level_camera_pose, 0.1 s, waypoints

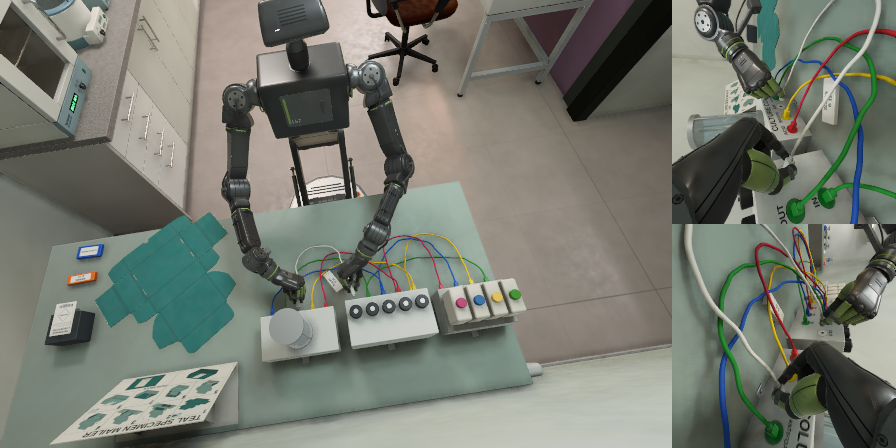R -219 1121 222, 9 73 -68, 99 0 14, 1, tips 17 36 124, 16 59 125, 7 45 62, -10 43 56, -22 42 51. L -22 1067 248, 12 71 -69, 99 -2 15, 1, tips 18 -36 124, 16 -59 125, 7 -45 63, -10 -43 56, -22 -42 51. Base. Camera 1175, -7 91 42, 100 7 0
R445780306509573432599500514001t500500500i500500500m500500500r500500500l500500500 L495767312512571431599498515001t500500500i500500500m500500500r500500500l500500500 B500500500

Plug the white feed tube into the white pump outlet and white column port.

R445780306509573432599500512000t502510497i502489496m500500501 L495767312513572432599498516000t501491497i501511497l501500500
